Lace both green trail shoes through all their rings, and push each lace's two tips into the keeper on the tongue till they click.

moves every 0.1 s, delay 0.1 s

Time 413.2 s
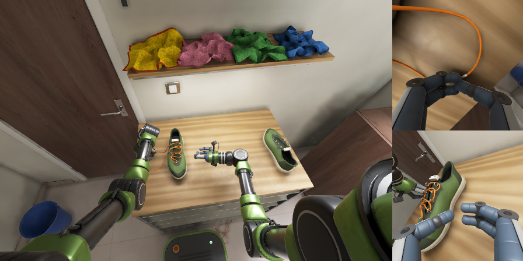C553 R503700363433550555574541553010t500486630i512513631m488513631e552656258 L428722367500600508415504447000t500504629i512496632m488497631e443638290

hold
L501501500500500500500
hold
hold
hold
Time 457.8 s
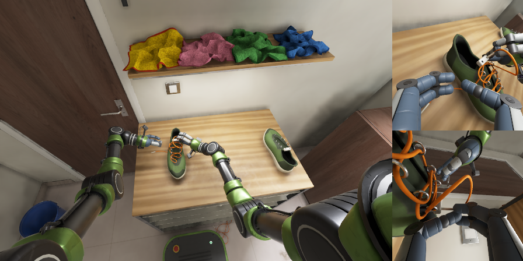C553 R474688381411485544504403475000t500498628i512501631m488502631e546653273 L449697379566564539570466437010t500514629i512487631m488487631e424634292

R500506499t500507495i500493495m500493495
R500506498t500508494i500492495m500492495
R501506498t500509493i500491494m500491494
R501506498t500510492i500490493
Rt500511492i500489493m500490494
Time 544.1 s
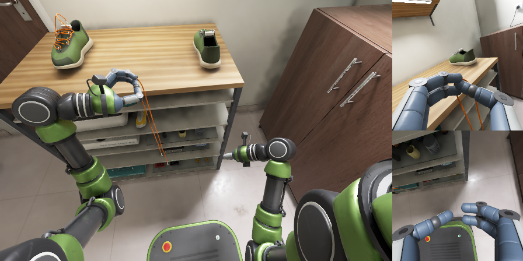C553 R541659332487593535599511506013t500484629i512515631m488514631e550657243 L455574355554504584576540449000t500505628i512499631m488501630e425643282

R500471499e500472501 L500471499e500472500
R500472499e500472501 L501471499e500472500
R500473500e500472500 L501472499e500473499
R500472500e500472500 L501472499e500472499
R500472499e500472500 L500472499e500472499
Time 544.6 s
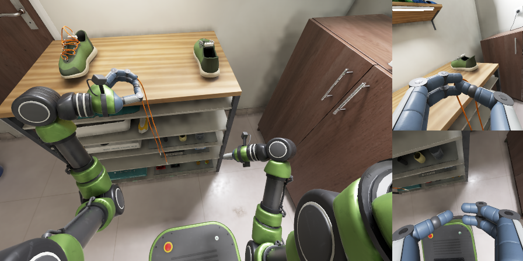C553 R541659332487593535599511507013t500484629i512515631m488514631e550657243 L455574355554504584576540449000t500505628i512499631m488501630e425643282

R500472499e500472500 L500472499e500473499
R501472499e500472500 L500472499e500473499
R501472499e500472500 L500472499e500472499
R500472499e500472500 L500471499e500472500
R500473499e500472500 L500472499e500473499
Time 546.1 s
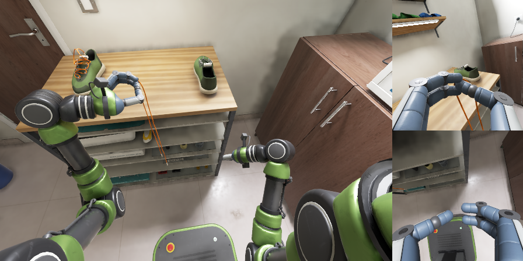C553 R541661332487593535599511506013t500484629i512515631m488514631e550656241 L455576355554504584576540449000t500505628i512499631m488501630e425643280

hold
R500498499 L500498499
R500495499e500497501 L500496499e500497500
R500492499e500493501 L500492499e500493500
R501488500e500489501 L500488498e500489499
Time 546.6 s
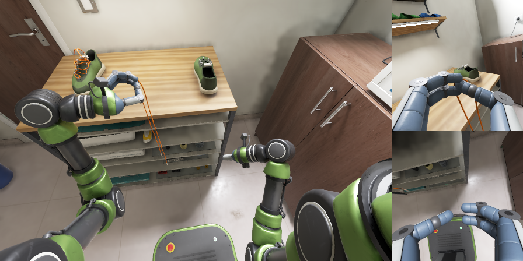C553 R541661332487593535599511506013t500484629i512515631m488514631e550656242 L455575355554504584576540449000t500505628i512499631m488501630e425643280

R501484499e500484501 L500484498e500485499
R501480499e500480501 L500480498e500481499
R500476499e500476501 L500476499e500476500
R500472499e500474502 L500472499e500473501
R500468499e501473503 L500468499e499470504
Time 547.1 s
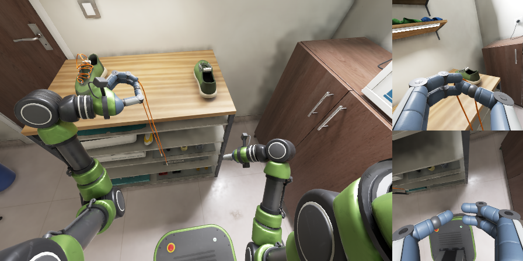C553 R541661332487593535599511507013t500484629i512515631m488514631e550657242 L455575355554504584576540449000t500505628i512499631m488501630e425644280

R500466499e501473505 L500465499e498469505
R500468500e501473503 L501468499e499470503
R500470499e501472502 L501469499e499471502
R500471499e500472501 L501471499e500472500
R500472499e500472501 L500471499e500472500
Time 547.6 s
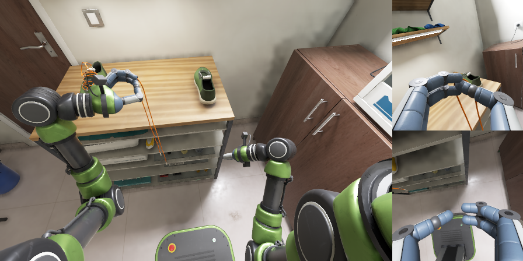C553 R541659332487593535599511506013t500484629i512515631m488514631e550657243 L455574355554504584576540449000t500505628i512499631m488501630e425643281

R500472499e500472501 L500471499e500472500
R500471499e500472501 L500471499e500472500
R501472499e500472500 L500472499e500472499
R501471499e500472501 L500471498e500472499
R501471499e500472501 L500470498e500472500
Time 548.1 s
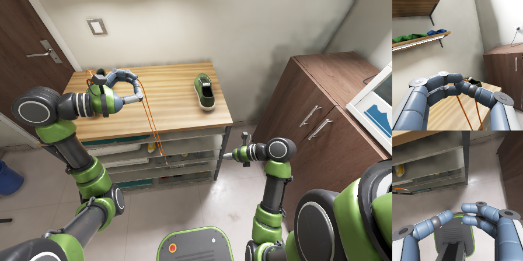C553 R541659332487593535599511507013t500484629i512515631m488514631e550657243 L455574355554504584576540449000t500505628i512499631m488501630e425643281

R500471499e500472501 L501471498e500472500
R500472499e500472500 L501472499e500472500
R500471499e500472501 L501471499e500472500
R500472499e500472501 L500471499e500472500
R500472499e500472501 L500471499e500472500
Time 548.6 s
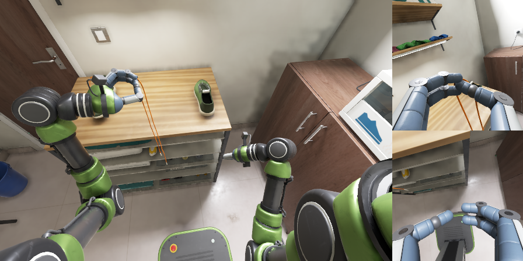C553 R541659332487593535599511506013t500484629i512515631m488514631e550657243 L455574355554504584576540449000t500505628i512499631m488501630e425643281

R500473499e500472500 L500472499e500473499
R500471499e500472501 L500471499e500472500
R500471499e500472501 L500471499e500472500
R500472499e500472501 L500472498e500472499
R500471499e500472501 L500471498e500472500
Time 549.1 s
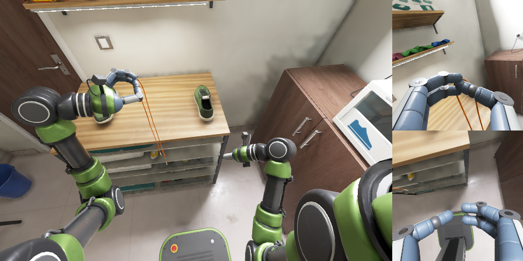C553 R541659332487593535599511506013t500484629i512515631m488514631e550657243 L455574355554504584576540449000t500505628i512499631m488501630e425643281

R501472499e500472500 L501472498e500473499
R501471499e500472501 L501471499e500472500
R501472499e500472500 L501472499e501472499
R500472499e500472500 L500471499e500472500
R500472499e500472501 L500471499e500472500
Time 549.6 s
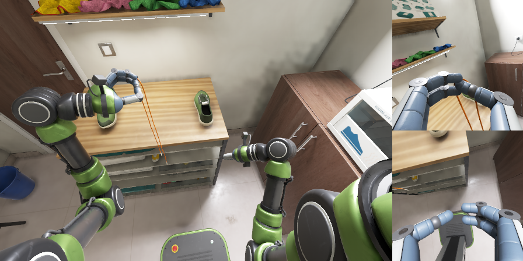C553 R541659332487593535599511507013t500484629i512515631m488514631e550657243 L455574355554504584576540449000t500505628i512499631m488501630e425643281

R500471499e500472501 L500471499e500472500
R500471499e500472501 L500471499e500472499
R500471499e500472501 L500471498e500472500
R500471499e500472501 L501471498e500472500
R500471499e500472501 L501471498e500472500
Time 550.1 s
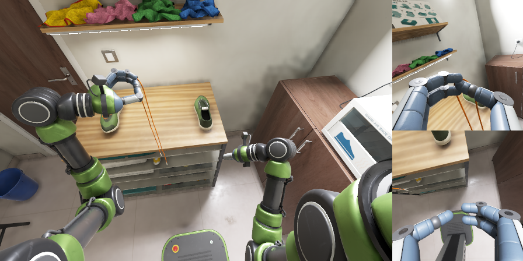C553 R541659332487593535599511506013t500484629i512515631m488514631e550657243 L455574355554504584576540449000t500505628i512499631m488501630e425643281

R500471499e500472501 L501470499e500472500
R501471499e500472501 L500471499e500472500
R501472499e500472501 L500471499e500472500
R501472499e500472500 L500472498e500472499
R500474498e500472499 L500473498e501473498
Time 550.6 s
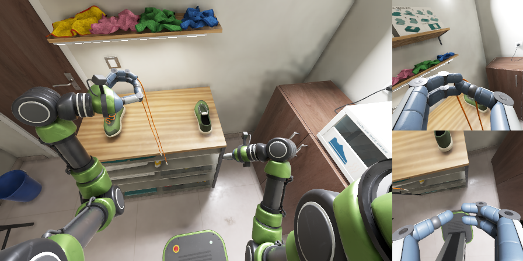C553 R541659332487593535599511507013t500484629i512515631m488514631e550657243 L455574355554504584576540449000t500505628i512499631m488501630e425643281

R500476498e500472497 L500476498e502475496
R500480498e499475497 L500480499e502478495
R500484499e500481498 L501485499e502483496
R500489499e500488500 L501489499e501489498
hold
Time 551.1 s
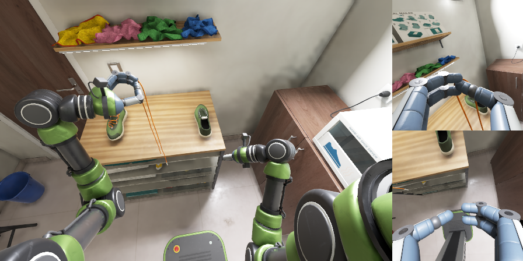C553 R541661332487593535599511506013t500484629i512515631m488514631e550656242 L455575355554504584576540449000t500505628i512499631m488501630e425643280

hold
hold
hold
hold
hold
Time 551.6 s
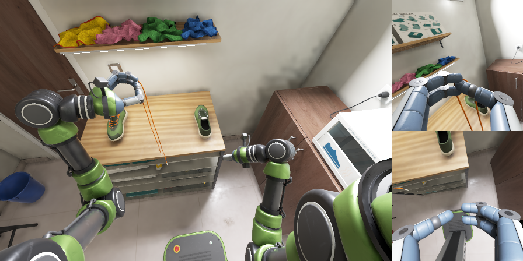C553 R541661332487593535599511506013t500484629i512515631m488514631e550656241 L455575355554504584576540449000t500505628i512499631m488501630e425643280

L500499498
hold
B501500500
B507500500
B515500500
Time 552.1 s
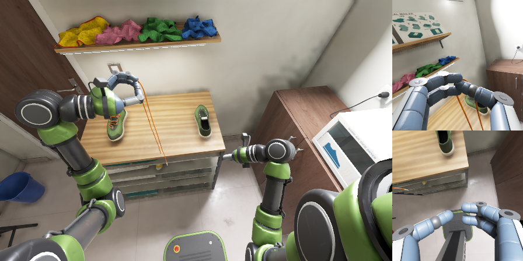C553 R541661332487593535599511506013t500484629i512515631m488514631e550656241 L455575355554504584576540449000t500505628i512499631m488501630e425643280

B523501500
B531501499
B538501499
B544501499
B549502499
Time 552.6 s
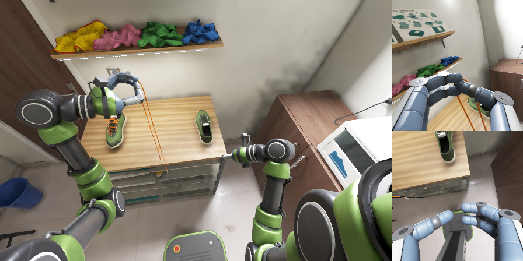C553 R541661333487593535599511506013t500484629i512515631m488514631e550656240 L455575355554504584576540449000t500505628i512499631m488501630e426643278

B552502499
B554501500
B556501500
B557502499
B555502499
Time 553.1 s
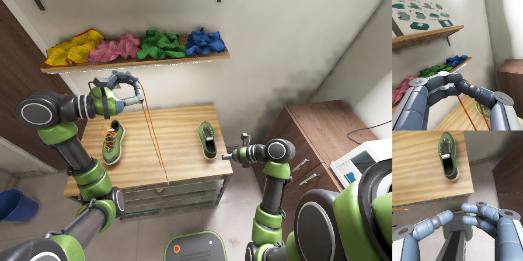C553 R541661332487593535599511506013t500484629i512515631m488514631e551656239 L455575355554504584576540449000t500505628i512499631m488501630e426643277

B553501499
B549501499
B545501499
B539501499
B532501500
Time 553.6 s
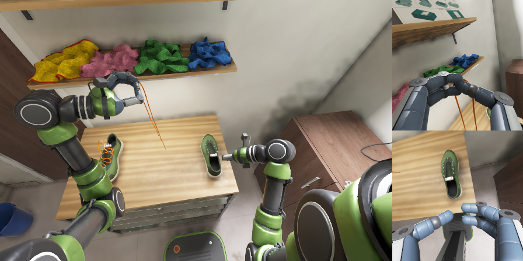C553 R541661331487593535599511506013t500484629i512515631m488514631e551655238 L455575354554504584576540449000t500505628i512499631m488501630e426643276

B525501500
B517501500
B509500500
hold
hold
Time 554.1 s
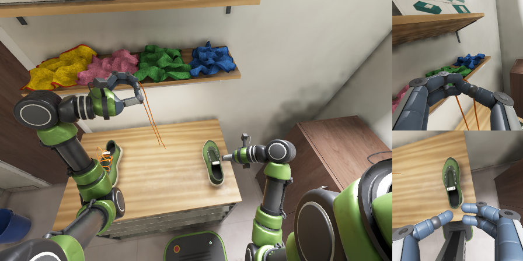C553 R541661331487593535599511506013t500484629i512515631m488514631e550655239 L455575354554504584576540449000t500505628i512499631m488501630e426643278

hold
hold
R500500502
hold
hold
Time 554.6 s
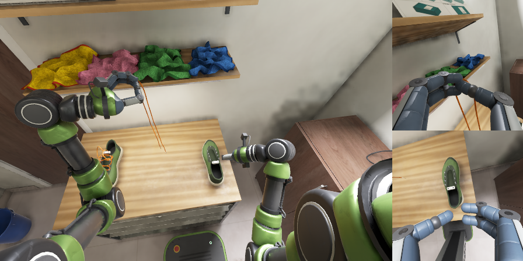C553 R541661332487593535599511506013t500484629i512515631m488514631e550656242 L455575355554504584576540449000t500505628i512499631m488501630e425643280

hold
hold
hold
hold
hold
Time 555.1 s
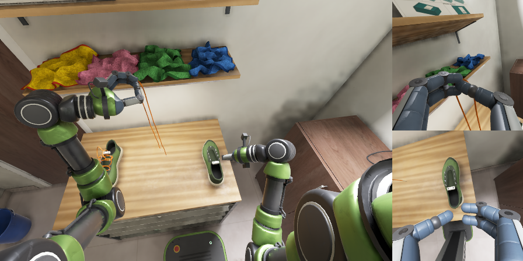C553 R541661332487593535599511507013t500484629i512515631m488514631e550656242 L455575355554504584576540449000t500505628i512499631m488501630e425643280

hold
hold
hold
hold
hold
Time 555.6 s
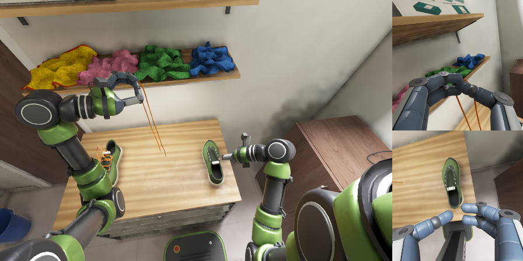C553 R541661332487593535599511506013t500484629i512515631m488514631e550656241 L455575355554504584576540449000t500505628i512499631m488501630e425643280

hold
hold
hold
hold
hold
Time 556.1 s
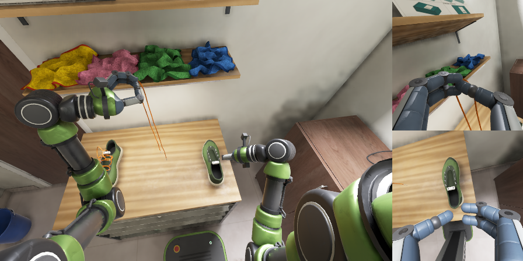C553 R541661332487593535599511506013t500484629i512515631m488514631e550656241 L455575355554504584576540449000t500505628i512499631m488501630e425643280

hold
hold
hold
hold
hold
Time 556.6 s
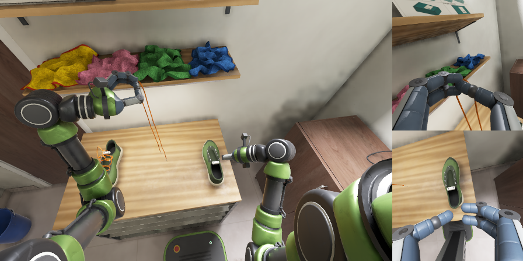C553 R541661332487593535599511506013t500484629i512515631m488514631e550656242 L455575355554504584576540449000t500505628i512499631m488501630e425643280

hold
hold
hold
hold
hold
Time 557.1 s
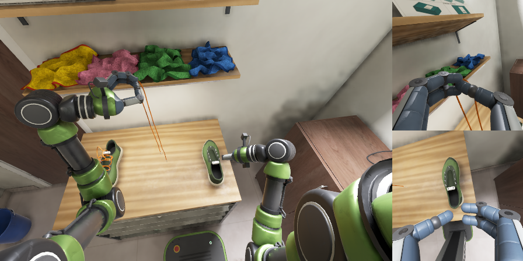C553 R541661332487593535599511506013t500484629i512515631m488514631e550656242 L455575355554504584576540449000t500505628i512499631m488501630e425643280

hold
hold
hold
hold
hold
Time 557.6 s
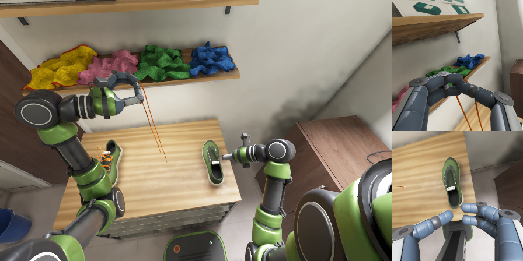C553 R541661332487593535599511506013t500484629i512515631m488514631e550656242 L455575355554504584576540449000t500505628i512499631m488501630e425643280

hold
hold
hold
hold
hold
